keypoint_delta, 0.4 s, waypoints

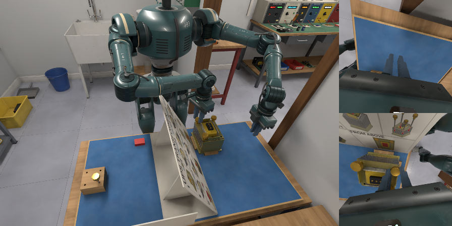R 156 560 602, 0 100 0, -54 0 84, 24. L 414 589 553, 0 100 0, 20 0 -98, 13. Base. Camera 693, 3 66 75, 100 -4 0

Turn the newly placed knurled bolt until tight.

R500500500508500487492500513
